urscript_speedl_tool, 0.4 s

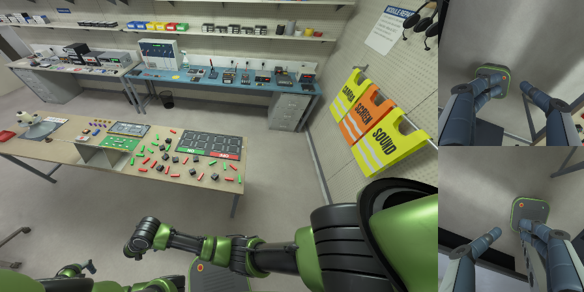R -309 790 72, 1 100 0, 92 -1 39, 30, tips 0 -24 145, 12 22 147, -12 22 147. L -511 789 -25, 0 100 0, -27 0 96, 29, tips 0 24 146, 12 -23 146, -12 -23 146. Base. Camera 1832, 0 76 65, 100 0 0

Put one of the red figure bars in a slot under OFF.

speedl(in_tool([0.001, -0.001, 0.000, 0.00, 0.00, 0.00]), a=5) # right
rq_move(195) # right
set_thumb([0.000, 0.000, 0.000]) # right
set_index([0.000, 0.000, 0.000]) # right
set_middle([0.000, 0.000, 0.000]) # right
speedl(in_tool([0.001, 0.001, 0.001, 0.00, 0.00, 0.00]), a=5) # left
rq_move(195) # left
set_thumb([0.000, 0.000, 0.000]) # left
set_index([0.000, 0.000, 0.000]) # left
set_middle([0.000, 0.000, 0.000]) # left
set_base([0.272, 0.120, -0.262])
